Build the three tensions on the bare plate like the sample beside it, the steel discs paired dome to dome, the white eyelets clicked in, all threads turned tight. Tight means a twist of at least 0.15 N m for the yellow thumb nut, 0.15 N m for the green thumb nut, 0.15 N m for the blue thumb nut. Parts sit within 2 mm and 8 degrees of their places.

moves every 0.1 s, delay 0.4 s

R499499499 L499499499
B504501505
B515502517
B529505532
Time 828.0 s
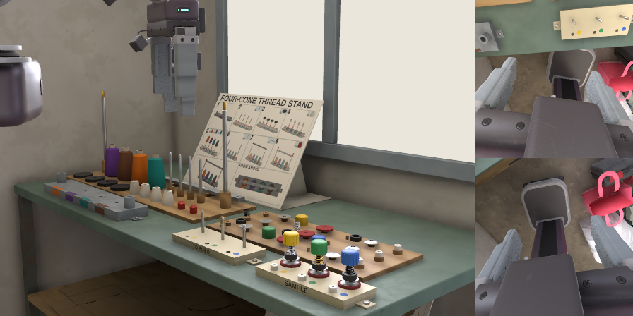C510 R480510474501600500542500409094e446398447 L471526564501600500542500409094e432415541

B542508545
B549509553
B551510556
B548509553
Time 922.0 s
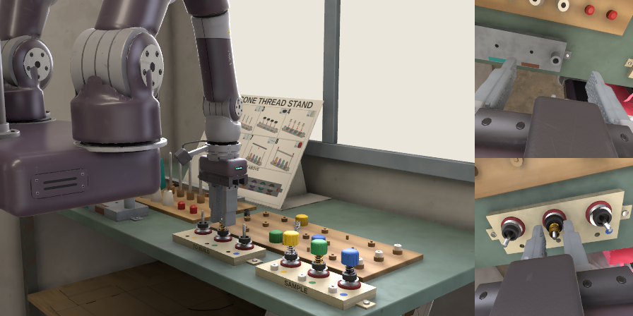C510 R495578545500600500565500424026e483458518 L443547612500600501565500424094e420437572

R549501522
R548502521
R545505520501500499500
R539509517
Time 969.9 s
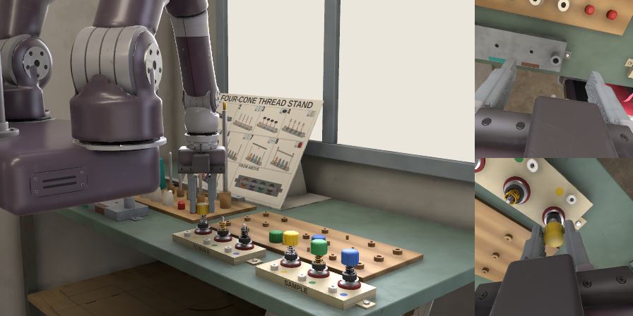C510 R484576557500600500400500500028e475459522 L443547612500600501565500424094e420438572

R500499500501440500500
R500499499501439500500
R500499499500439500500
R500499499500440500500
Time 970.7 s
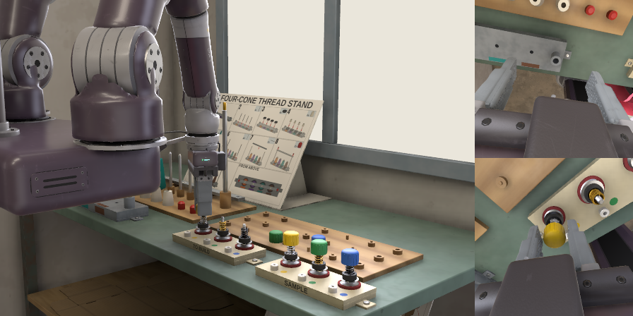C510 R484577557500600501520500402036e475459522 L443547613500600501565500424094e420437572

R499499499500440500500
R500499499500440500500
R500499499501439500500
R500499499501439500500
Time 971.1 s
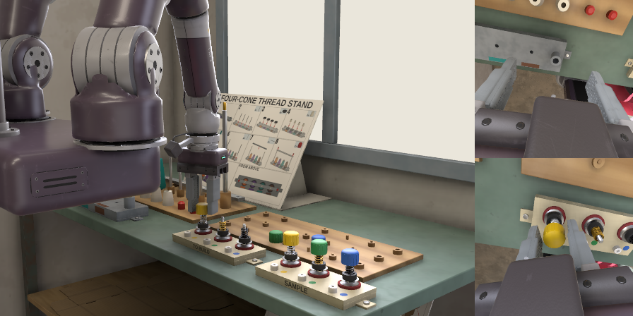C510 R484577558500600500589500455036e475459522 L443547612500600501565500424094e420437572

R499499498500440500500
R499499498500440500500
R500499499501439500500
R500499499501440500500
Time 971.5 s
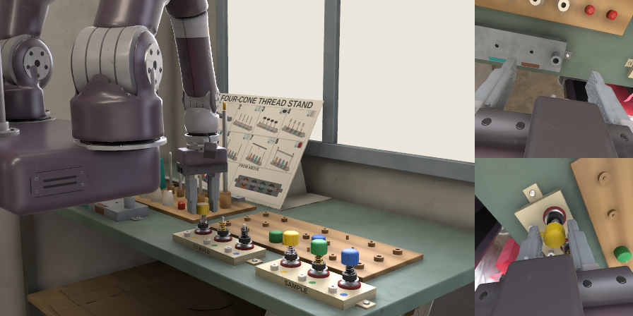C510 R484576558500600500586500551036e475459522 L443547612500600501565500424094e420437572

R500499498500440500500
R500499498500440500500
R501499498501440501500
R501499498501444501464
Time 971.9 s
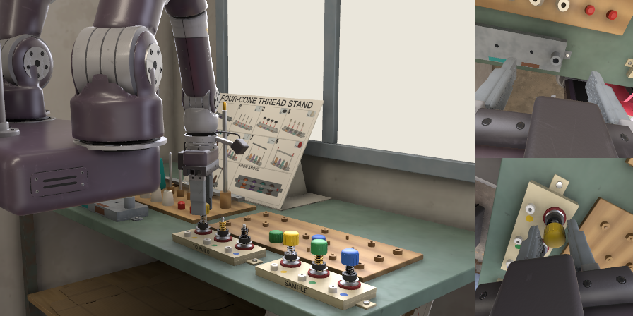C510 R483576557500600500513500599036e475459522 L443547612500600501565500424094e420437572

R500499499500464500500
R500499499500492500500
R500499499500524500500
R499499499500548499500
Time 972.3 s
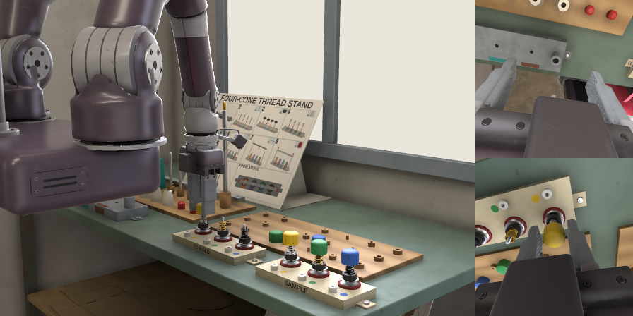C510 R484576557500600500431500572036e475459522 L443547612500600501565500424094e420437572

R499499499500558499500
R500499499500559500500
R500499499499560500500
R500499499499560500500
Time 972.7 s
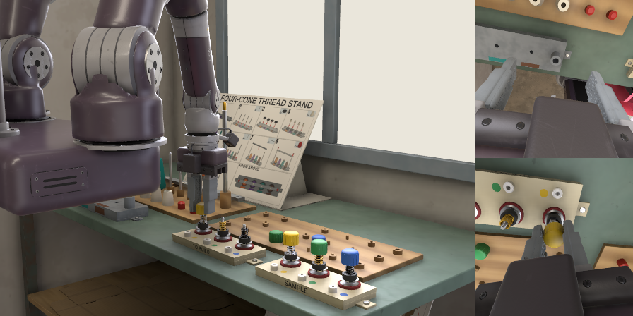C510 R484576557500600500420500560026e475459522 L443547612500600501565500424094e420437572

R500499499499561500500
R500499499499561500500
R500499499499560500500
R500499499499560500500
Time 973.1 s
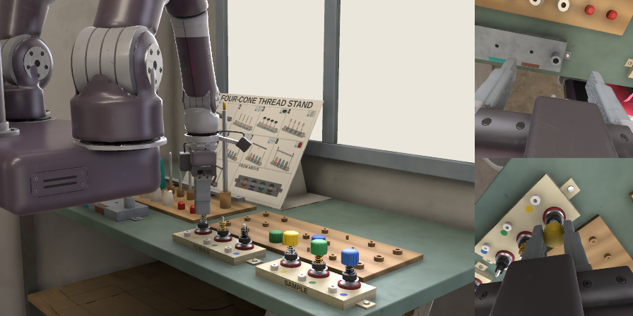C510 R484576557500600501495499600026e475459522 L443547612500600501565500424094e420437572

R500499499499560500500
R500499499499560500500
R500499499499560500500
R500499499500560500500
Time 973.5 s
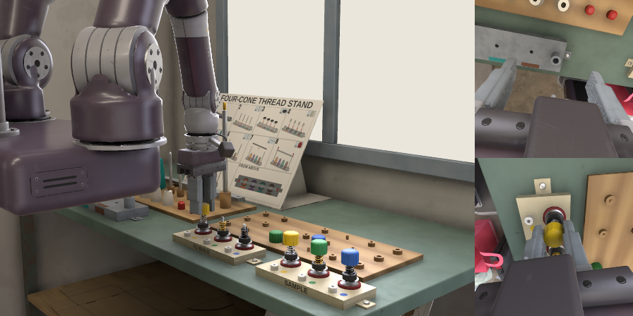C510 R484576557500600501575499566026e475459522 L443547612500600501565500424094e420437572

R500499499500560500500
R500499499500561500500
R500499499500560500500
R500499498500560500500
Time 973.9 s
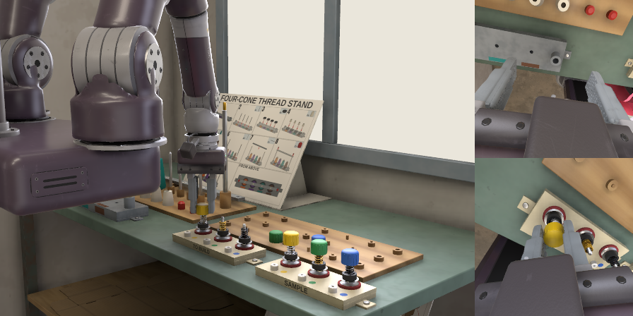C510 R484576558500600500598500482026e475459522 L443547612500600501565500424094e420437572

R500499498499560500500
R500499498499560500500
R500499498499561499500
R500499498499560499500
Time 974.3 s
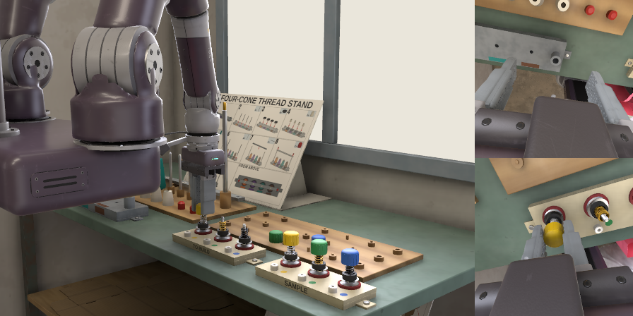C510 R484576557500600500548500412026e475459522 L443547612500600501565500424094e420437572

R500499498499560500500
R499499499500560500500
R499499499500560500500
R499499499499556500500
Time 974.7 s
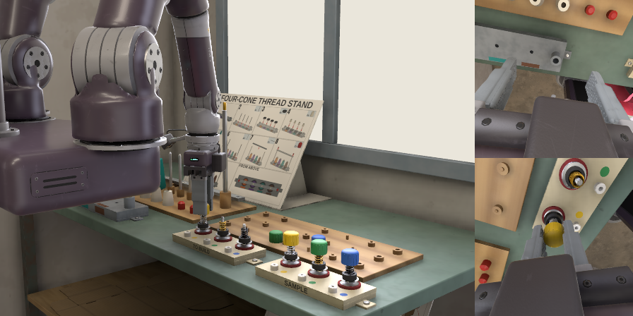C510 R484577557500600500461500408026e475459522 L443547612500600501565500424094e420437572

R499499499499536500500
R500499499500513500500
hold
hold
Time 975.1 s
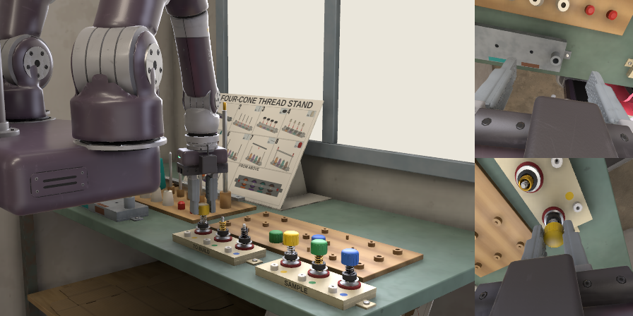C510 R484577557500600501404500472026e475459522 L443547612500600501565500424094e420437572

hold
hold
hold
R500499498
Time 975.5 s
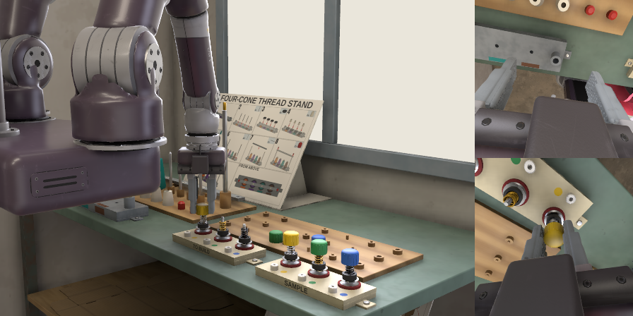C510 R484577557500600500400500504026e475459522 L443547612500600501565500424094e420437572

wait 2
R501499498500475500510
R501499498500450500500
R501499499501440500500
R500499500501440501500
R500499499500440501500
R500499499500439500500
R500499499501439500500
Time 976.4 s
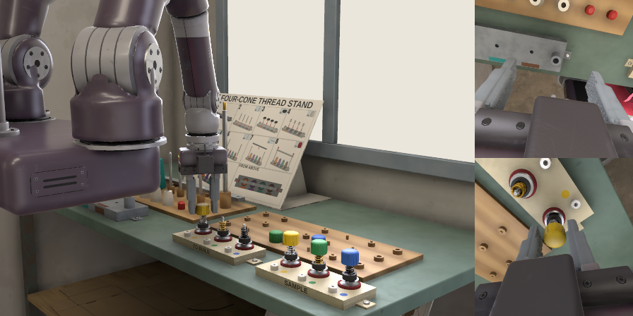C510 R484577557500600500405500469036e475459522 L443547612500600501565500424094e420437572

R500499499501440501500
R500499499500440500500
R500499499500440500500
R499499500500440500500
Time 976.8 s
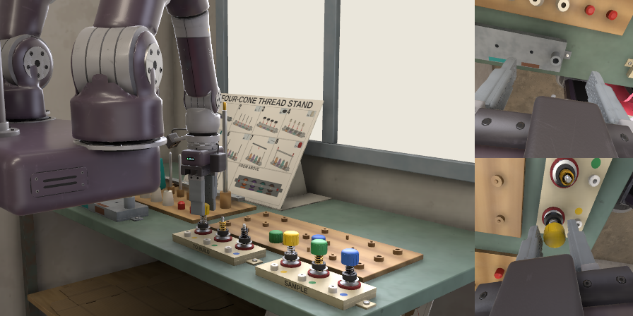C510 R484576557500600500465500406036e475459522 L443547612500600501565500424094e420437572

R499499500501440501500
R499499499501440501500
R500499498500440500500
R500499499500439500500
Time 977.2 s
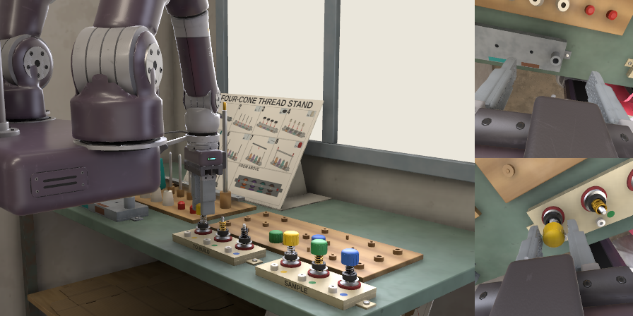C510 R484576557500600500552500414036e475459522 L443547612500600501565500424094e420437572

R499499499501439500500
R499499499501440500500
R500499498500440500500
R500499498500439500500
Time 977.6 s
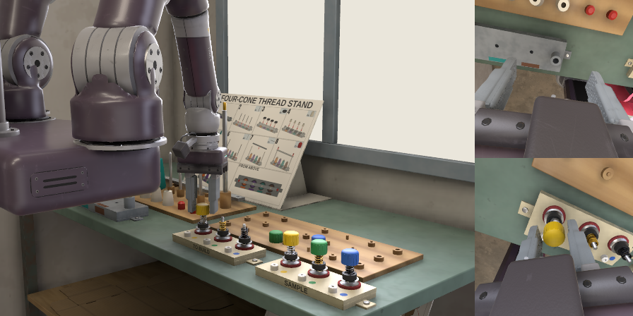C510 R484576557500600500597500475036e475459522 L443547612500600501565500424094e420437572

R500499499501440500500
R500499499501440500500
R500499498501440500500
R500499498500440501500
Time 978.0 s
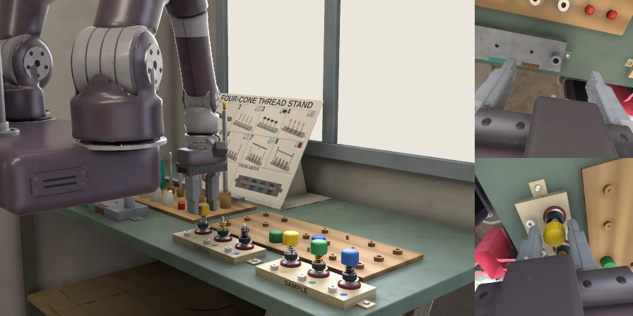C510 R484576557500600500572500570036e475459522 L443547612500600501565500424094e420437572

R500499498500439500500
R500499499501439500500
R500499499501444500464
R500499499500465500500
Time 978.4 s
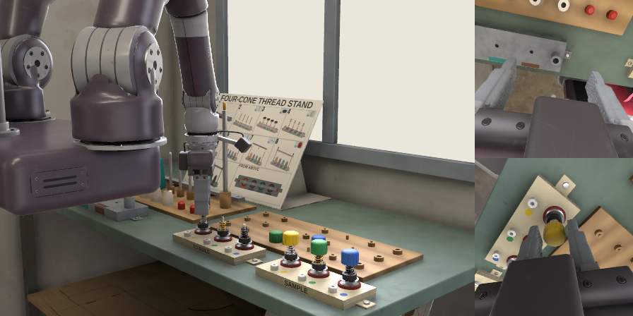C510 R484576557500600500491500600036e475459522 L443547612500600501565500424094e420437572

R500499498500492500500
R500499498500524500500
R500499498500548500500
R500499499500559500500
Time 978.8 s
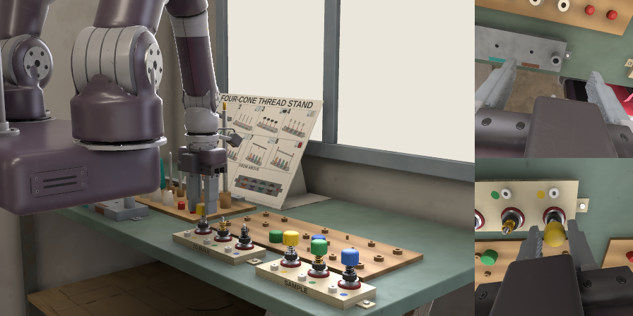C510 R484576557500600500417500556035e475459522 L443547612500600501565500424094e420437572

R500499499500561500500
R500499499500560500500
R500499499499560500500
R500499499499561500500
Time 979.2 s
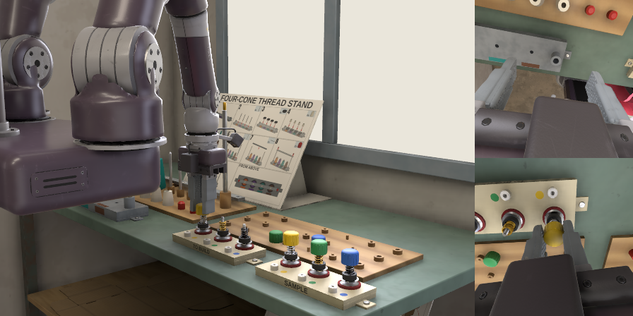C510 R484576557500600500433500575025e475459522 L443547613500600501565500424094e420437572

R500499499499561500500
R500499499499560500500
R501499499499560500500
R501499499499560500500
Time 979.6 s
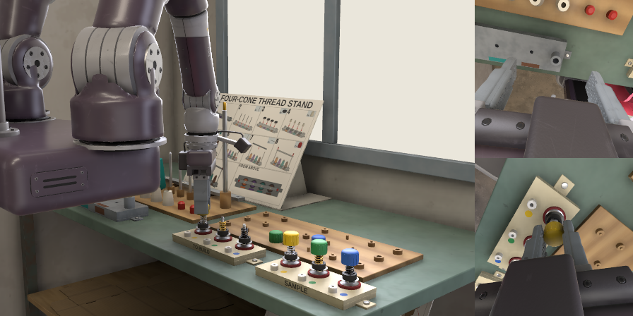C510 R484576557500600501517499599025e475459522 L443547612500600501565500424094e420437572

R501499499499560500500
R501499499500560500500
R501499499500561500500
R501499498500561500500
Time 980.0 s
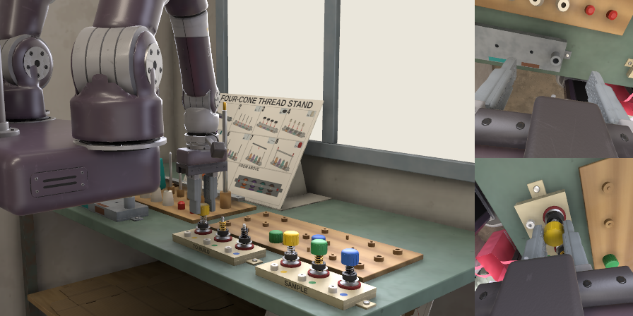C510 R484576557500600501588500548025e475459522 L443547612500600501565500424094e420437572

R501499498500560500500
R501499498499560500500
R501499498499560500500
R501499498499560499500
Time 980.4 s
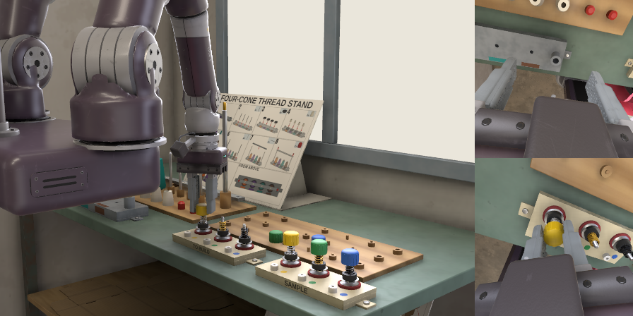C510 R484576557500600500592500461025e475459522 L443547612500600501565500424094e420437572

R501499498499560499500
R501500498499560499500
R500500498499560500500
R500500498499561500500
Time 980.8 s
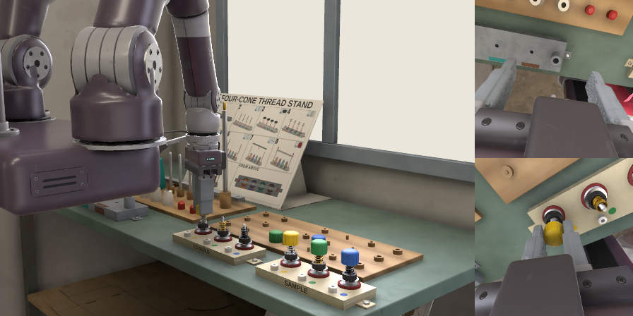C510 R484576557499600500527501404025e475459522 L443547612500600501565500424094e420437572

R500500498499560500500
R500500498499560500500
R500500498499557500500
R500500498500536500500
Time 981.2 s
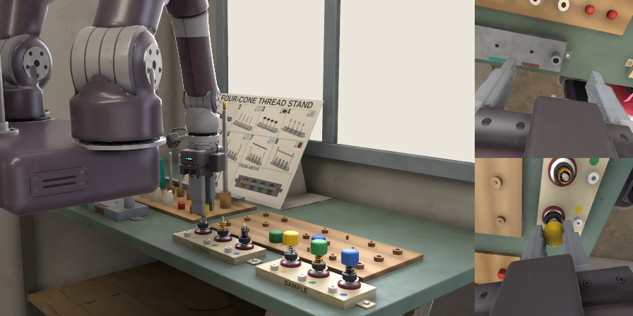C510 R484576557500600501442500419025e475459522 L443547612500600501565500424094e420437572

hold
R500499498500502500500
hold
hold
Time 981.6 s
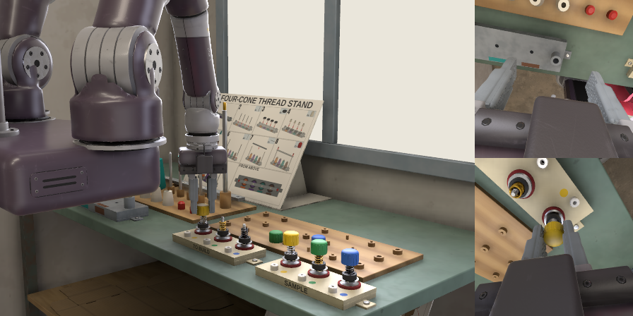C510 R484576557500600500400500493025e475459522 L443547613500600501565500424094e420438572

R501499498500475500511
R501499498500450500500
R501500499500439500500
R500500499500439500500
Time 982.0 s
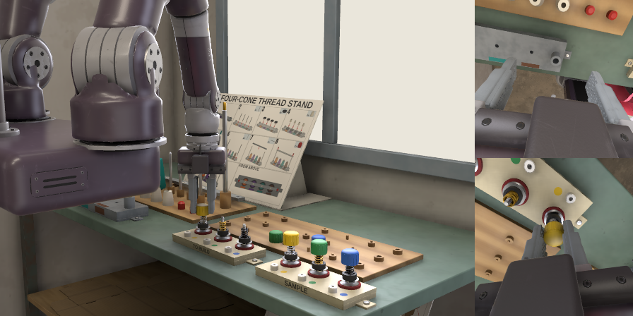C510 R484576557500600501400500505025e475459522 L443547613500600501565500424094e420437572

R500499499501440500500
R500499499501440501500
R500499499500440501500
R500499499500440500500
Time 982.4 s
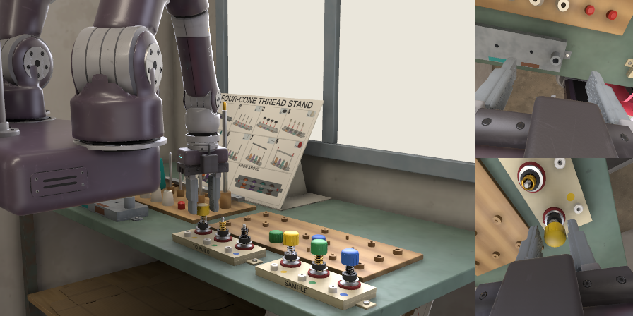C510 R484576557500600500414500448036e475459522 L443547612500600501565500424094e420437572

R499499500501440500500
R499499500501440500500
R500499499500440500500
R500499499500439500500
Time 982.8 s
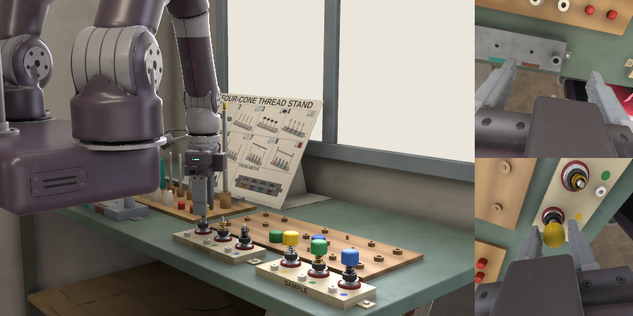C510 R484576557500600500487500401036e475459522 L443547612500600501565500424094e420437572

R500500499500440501500
R499500499500440501500
R499499499501440500500
R499499499501440500500
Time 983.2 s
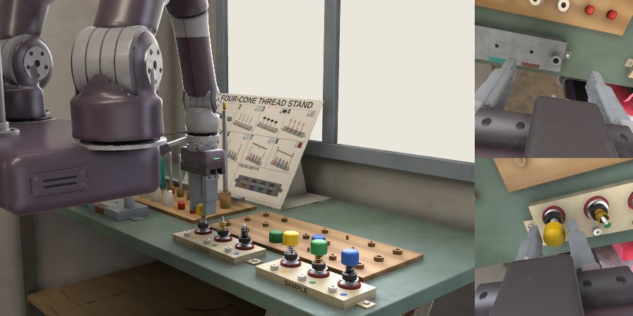C510 R484576557500600500570500428036e475459522 L443547612500600501565500424094e420437572

R500499498501440500500
R500499498500439500500
R500499499500439500500
R500499499501440500500
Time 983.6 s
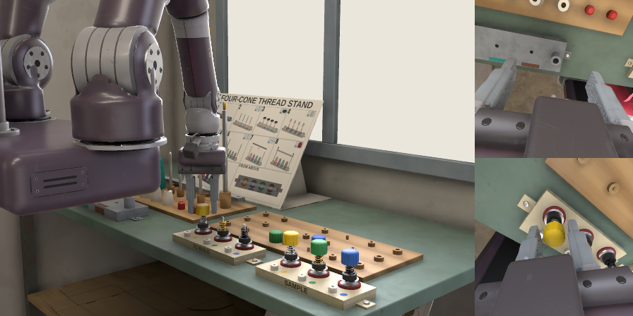C510 R484577558500600500600500510036e475459522 L443547612500600501565500424094e420437572

R500499498501440500500
R500499498501440500500
R500499498500440500500
R500499498500440500500
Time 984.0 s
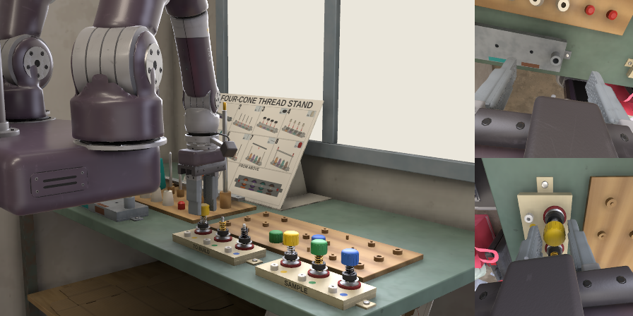C510 R484576557500600500554500584036e475459522 L443547612500600501565500424094e420437572

R500499499501440501500
R500499499501443501463
R500499499500465500500
R500499498500492500500
